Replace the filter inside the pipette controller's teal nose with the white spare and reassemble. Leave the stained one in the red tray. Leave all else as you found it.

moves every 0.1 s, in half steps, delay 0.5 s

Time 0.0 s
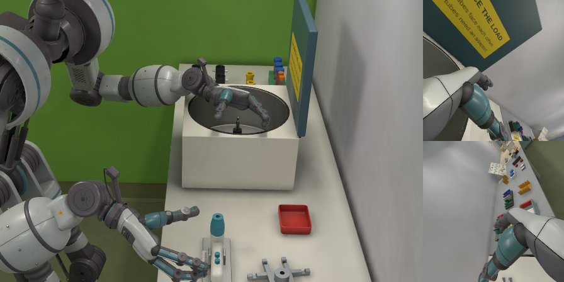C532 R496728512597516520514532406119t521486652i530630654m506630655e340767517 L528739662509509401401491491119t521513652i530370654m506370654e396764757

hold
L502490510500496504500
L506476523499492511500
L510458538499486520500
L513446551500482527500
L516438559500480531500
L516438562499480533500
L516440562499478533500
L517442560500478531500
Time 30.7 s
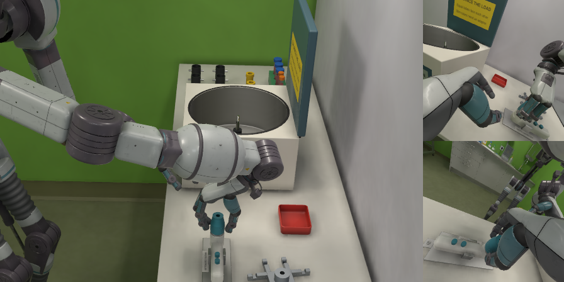C532 R510782589500600500405500532044t522524653i530588654m505589654e436694560 L488771624544561434417500444021t522471653i523413655m509446593e382788730

R501496503504608497500e416478412
R501498503504594497500e433466432
R501496503504580496500e454450448
R501500503504570497500
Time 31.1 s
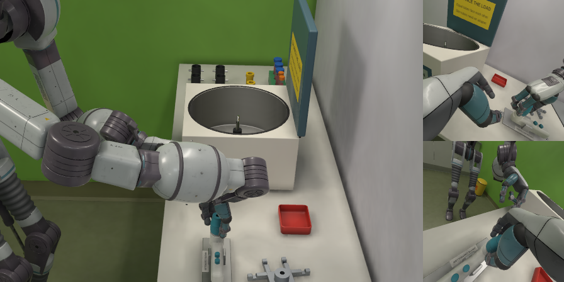C532 R510783589499600498467502594044t522525653i530590654m506590655e419696535 L487771623544561434417500444021t522471653i523413655m509446593e382789730

R502500501501564498500e485438477
R502498501501556498500
R501498503502546496500
R499500502501542498500
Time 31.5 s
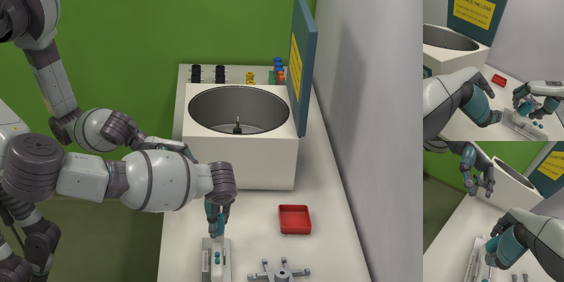C532 R510782590499600498536502593044t522525653i530590654m506590655e407689522 L487771623544561434417500444021t522471653i523413655m509446593e382788730

R500500500500540500500e508454506
R499498502500540500500e500484500
R499502502500544500500e484528488
R500502500500552500500e473568482
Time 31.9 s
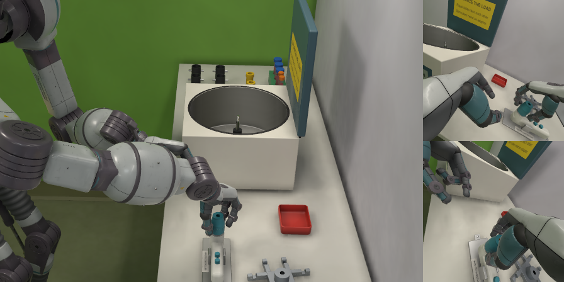C532 R510782590499600499568501573044t522525653i530590654m506590655e406680519 L487771623544561434417500444021t522471653i523413655m509446593e382789730

R504500497500560500500e468592484
R504498496498564499500
R503500499498574499500
R504500500498586499500
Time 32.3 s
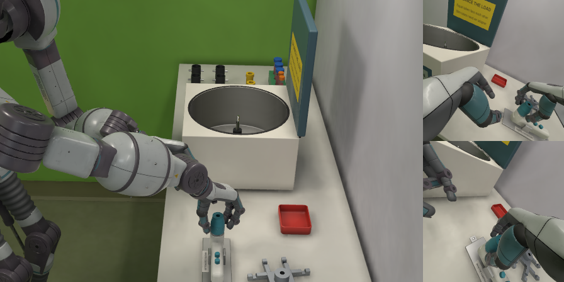C532 R510782590499600500586501551044t522525653i530590654m506590655e407672519 L488771623544561434417500444021t522471653i523413655m509446593e382789730

R504502502498598499500e539546539
R502502501498608499500
R501500498497616501500e568540574
R501500498496620503500e578528585
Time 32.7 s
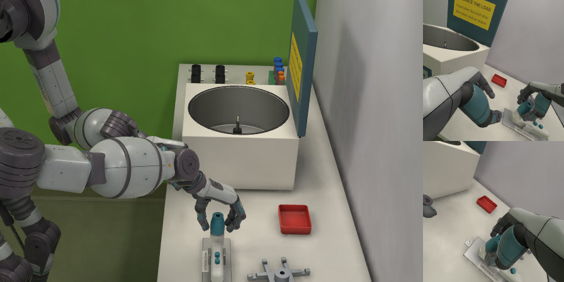C532 R510782590499600500600501508044t522525653i530590654m506590655e402689517 L487771623544561434417500444021t522471653i523413655m509446593e382788730

R500500500496606503500t500502500i499499500m500497500e574518585
R496504503496570503500t499500500i499496500m500495500
R500500500496534503500m500495500
R498500499496514503500t500499500i500496500m500495500
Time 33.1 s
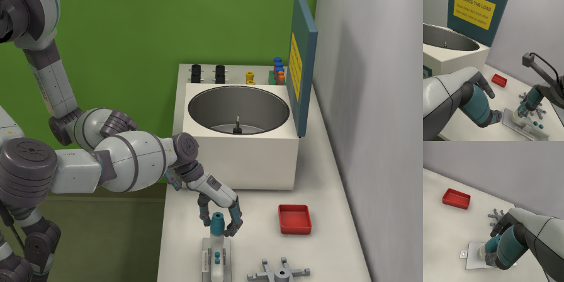C532 R511782590500600502582501442044t522525653i530590654m506590655e411698527 L487771623544561434417500444021t522471653i523413655m509446593e382789730

R498502499498508504500i500496500m500495500
R500500500499506502500m500495500
Ri500496500m500495500
R499500502i500496500m500495500
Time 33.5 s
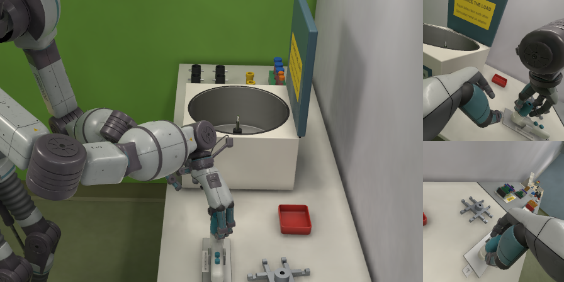C532 R512782590501600501533501406040t521526653i530588654m506587655e420701538 L488771624544561434417500444021t522471653i523413655m509446593e382788730

R499500502500484500500m500500499
R499500502500442500500t500502500i500501500m500498499e472474457
R500500504500402500500t500507499i500498499m500497498
R498498504501384498500t501513498i500494498m500494498e432454415
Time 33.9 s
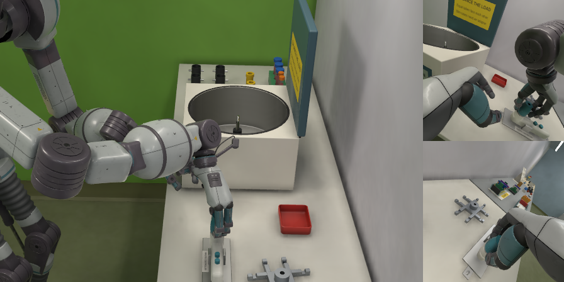C532 R511782589500600500528500404037t521525653i529583654m506582655e421702540 L487771623544561434417500444021t522471653i523413655m509446593e382788730

R496498503503382499500t501518497i500489497m500493498
R496498503503384499500t501516497e432458429
R497498501503390499500i500489498m500491498
R496498500504406500500i500489497e461458461
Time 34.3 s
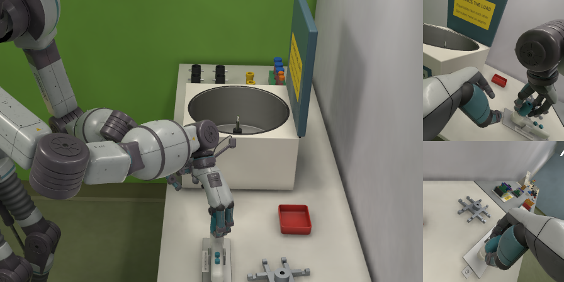C532 R511782589499600499550500413035t522526653i530582654m506580654e417698533 L488771623544561434417500444021t522471653i523413655m509446593e382788730

R496498500504422500500m501492497
R496498500504432500500t500515497e498444490
R496498500503438499500
R496498498502446501500
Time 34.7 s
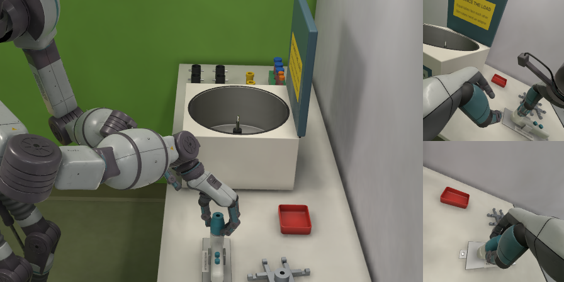C532 R511782590499600498597500476030t522530653i530581654m505580655e405690520 L487771623544561434417500444021t522471653i523413655m509446593e382788730

R498498499502452501500e513466509
R499498497502456501500
R499498497502456501500e504504504
R497498496502456501500
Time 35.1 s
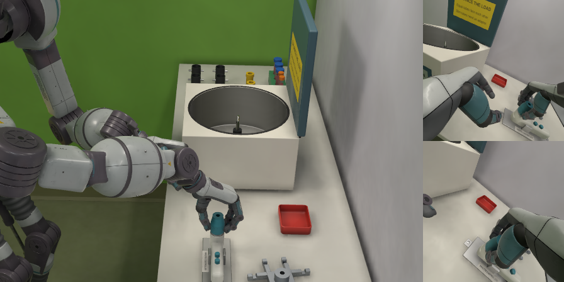C532 R511782590500600499595500530030t522530653i530581654m506580655e404680517 L488771623544561434417500444021t522471653i523413655m509446593e382789730

R497498496502450501500
R497498496502444501500e499560506
R497498496502442501500
R497498496500438500500
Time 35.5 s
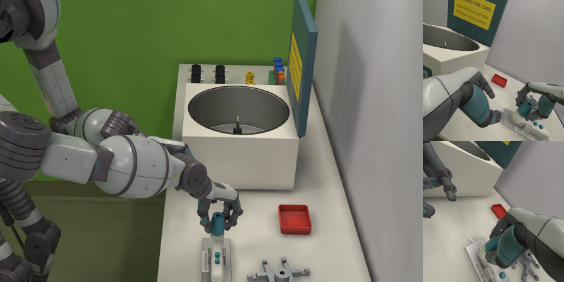C532 R510782590500600499580500560030t522530653i530580654m506580655e405677519 L488771623544561434417500444021t522471653i523413655m509446593e382789730

R497498496500424500500e536544540
R497498496499410502500
R498498495499398502500e575524579
R498498495499388502500
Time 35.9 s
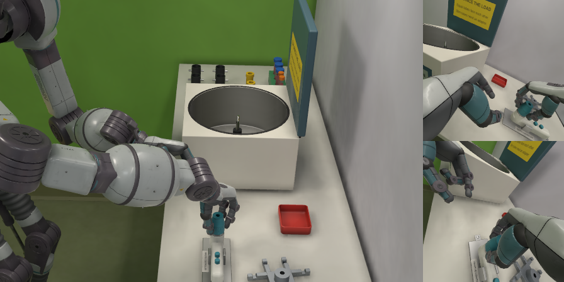C532 R510782590500600500554500584030t522530653i530581654m506580655e406687520 L488771623544561434417500444021t522471653i523413655m509446593e382789730

R500498496499382502500e593504610
R500498496498380504500
R502498496496380503500e581486616
R502498496496380500500
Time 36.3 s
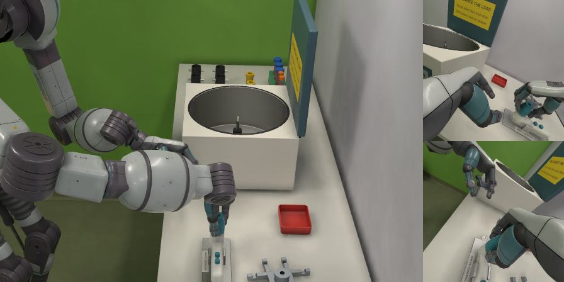C532 R510782590501600500503500600030t522530653i530581654m506580655e415695530 L488771623544561434417500444021t522471653i523413655m509446593e382788730

R501494498496410500500
R501488498496454503500
R501488498
Rt501513497i499492498
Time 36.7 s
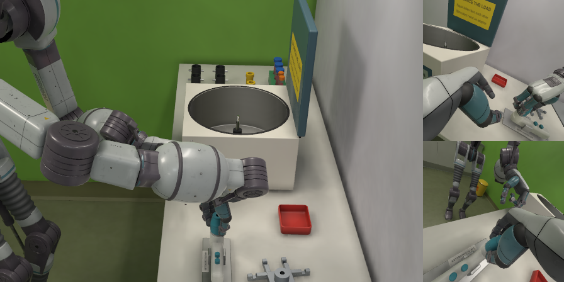C532 R510782589501600502429499571030t522530653i530580654m506580655e431695551 L487771623544561434417500444021t522471653i523413655m509446593e382789729

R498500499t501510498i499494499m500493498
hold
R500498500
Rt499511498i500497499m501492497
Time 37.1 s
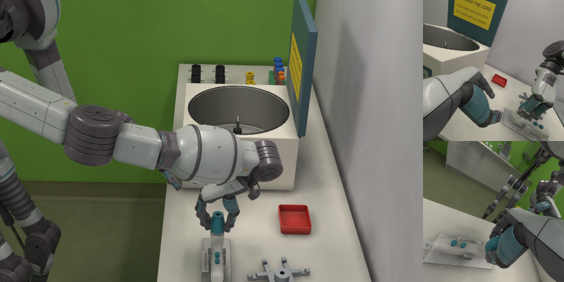C532 R510781589500600501404500527030t522530653i530580654m506580655e436693560 L487771623544561434417500444021t522471653i523413655m509446593e382789730

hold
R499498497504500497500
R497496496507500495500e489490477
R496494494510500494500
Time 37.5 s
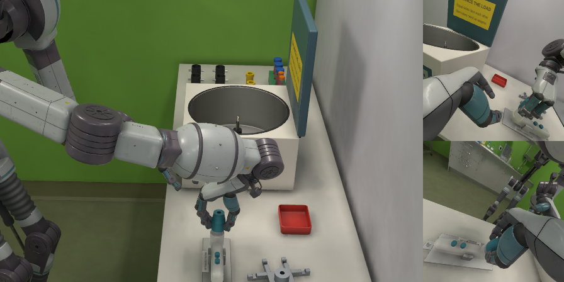C532 R510780589500600500404500527030t523529653i530578654m505580655e437693560 L487771623544561434417500444021t522471653i523413655m509446593e382789730

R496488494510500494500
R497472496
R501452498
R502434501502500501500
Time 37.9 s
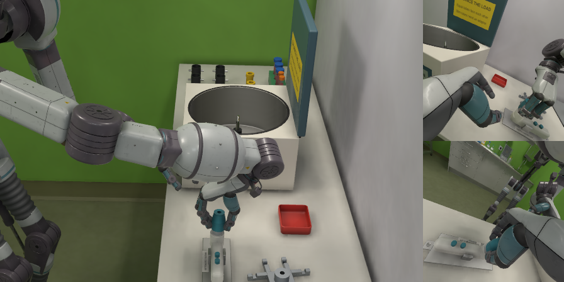C532 R510780589501600501404500527030t523529653i530578654m506580655e436692558 L488771623544561434417500444021t522471653i523413655m509446593e382789730

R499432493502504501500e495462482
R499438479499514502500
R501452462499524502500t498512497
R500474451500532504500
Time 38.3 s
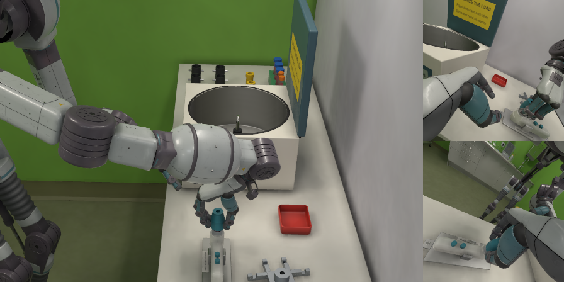C532 R509776588504600507404502527030t523529653i530578654m506580655e433689553 L487771623544561434417500444021t522471653i523413655m509446593e382789730

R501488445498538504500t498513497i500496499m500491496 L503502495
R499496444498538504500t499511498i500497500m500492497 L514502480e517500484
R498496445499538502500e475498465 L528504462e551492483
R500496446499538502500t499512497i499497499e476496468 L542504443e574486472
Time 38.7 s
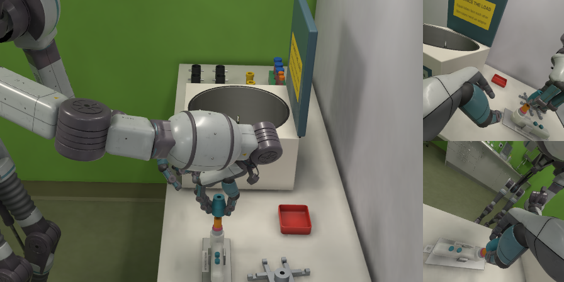C532 R510763586504600506405502533030t523529653i530578654m506580655e431683548 L488771623544561434417500444021t522471653i523413655m509446593e382788730

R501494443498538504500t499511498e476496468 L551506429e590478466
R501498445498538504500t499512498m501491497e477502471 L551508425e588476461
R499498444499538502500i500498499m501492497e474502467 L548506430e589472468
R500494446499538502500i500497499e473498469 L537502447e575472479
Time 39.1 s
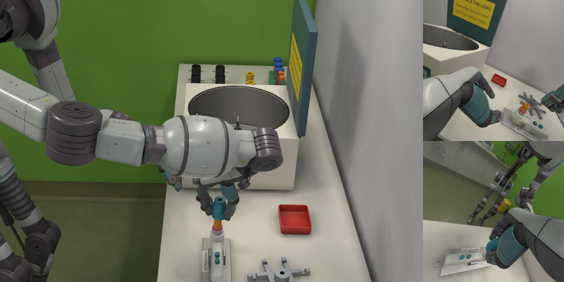C532 R509761575503600504417500555030t522529653i530578654m505580655e427684542 L489772621544561434417500444021t522471653i523413655m509446593e386788728

R498496445499536502500i500498500 L526502466e549482486
R499496448499536502500t498512497i500497499 L512502486
R500494451499534502500 L503500495
R500494460499526502500t498511497i500497499
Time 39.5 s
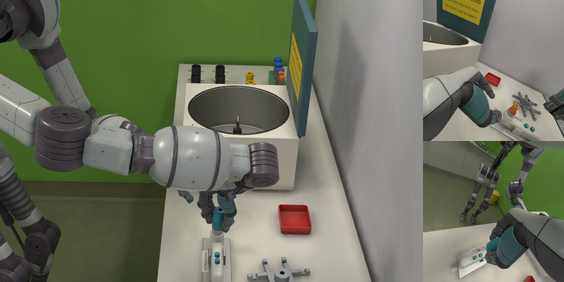C532 R510760564502600502434500576030t522529653i529578654m505580655e422683536 L499773607544561434417500444021t522471653i523413655m509446593e404783720

R500498473499528502500t499511498i500498500
R500500487499556502500e448494452
R501500494498590499500e414488422
R497498496498608499500t499513497i500497499m501491496
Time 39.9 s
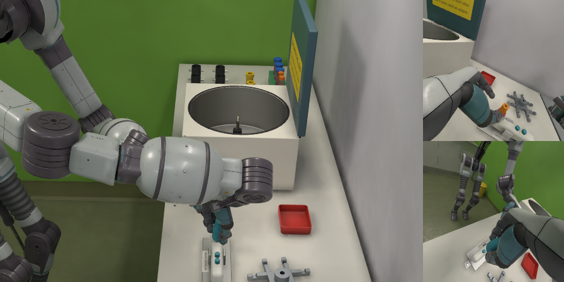C532 R509759554501600501453499588030t522529653i529578654m506580655e418683531 L504774601544561434417500444021t522471653i523413655m509446593e410781718

R496498498501608498500t499515497i500495499m501490496e390480419
R497498501504598497500t500517496i500494498
R501496503502588496500e424462451
R500498504502568496500
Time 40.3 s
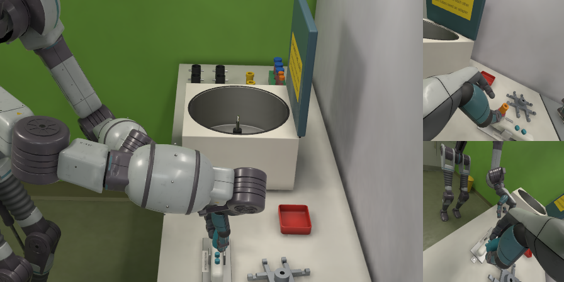C532 R510759548499600500486500599030t521529653i530578654m506580655e408682521 L504774601544561434417500444021t522471653i523413655m509446593e410781718

R500496504502538496500i500496499m500489496
hold
hold
R501502498t499511498i499498500m501491497
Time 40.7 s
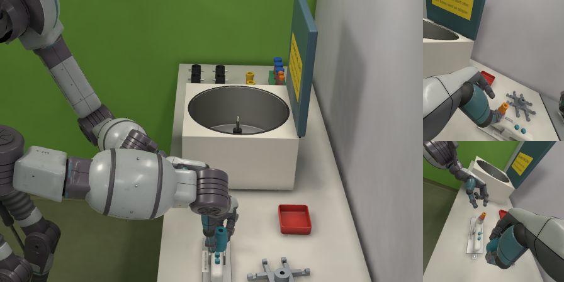C532 R509759547498600499554501584029t521529653i530577654m506580655e390677508 L503774601544561434417500444021t522471653i523413655m509446593e410781718

L501502498
L507506486e521490497
Ri500498499 L517512470e543480494
L525518463e544480484
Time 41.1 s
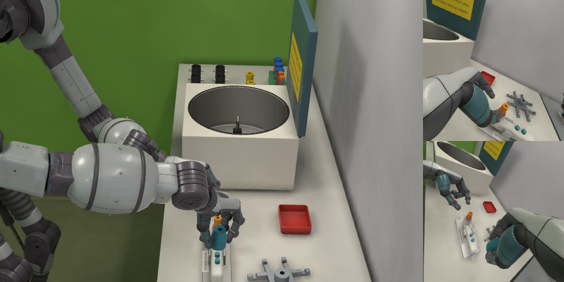C532 R509758548500600500573500568029t522529653i530578654m506580655e386674506 L503774601544561434417500444021t522471653i523413655m509446593e410781718

L526522461e525488472
L520522468e511494472
L513518478
L505512489
